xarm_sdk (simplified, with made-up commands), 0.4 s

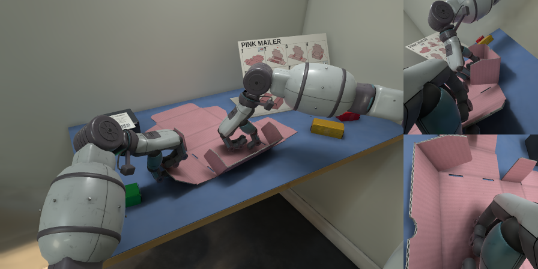R 798 29 -6, -8 -33 -94, 26 91 -33, 0, tips 24 25 133, 29 40 103, 8 41 104. L 728 266 38, 13 -33 -94, -35 87 -35, 0, tips 24 -25 133, 29 -40 104, 8 -42 103. Base. Camera 128 387 541, 80 -26 -54, -31 -95 0
right.set_servo_cartesian([797.6, 29.4, -6.0, -160.4, 0.9, 164.4])
right.set_gripper_position(0)
right.move_thumb(24.0, 25.2, 133.3)
right.move_index(28.6, 39.8, 103.3)
right.move_middle(7.6, 41.4, 104.0)
left.set_servo_cartesian([728.3, 265.7, 38.5, -159.5, 0.0, -158.2])
left.set_gripper_position(0)
left.move_thumb(24.2, -24.7, 133.2)
left.move_index(28.5, -40.1, 103.5)
left.move_middle(8.2, -41.9, 102.8)
base.move(0.0, 0.0, 0.0)

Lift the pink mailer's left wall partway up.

right.set_servo_cartesian([795.6, 25.4, -21.2, -157.8, -0.1, 164.8])
right.move_thumb(23.7, 24.9, 133.0)
right.move_index(28.9, 39.1, 103.2)
right.move_middle(8.7, 45.9, 105.7)
left.set_servo_cartesian([751.0, 206.2, 78.5, -167.2, 0.2, -158.3])
left.set_gripper_position(2)
left.move_thumb(24.0, -25.2, 133.8)
left.move_index(28.6, -39.3, 103.4)
left.move_middle(8.2, -41.9, 102.7)
base.move(-0.1, 0.1, 0.1)
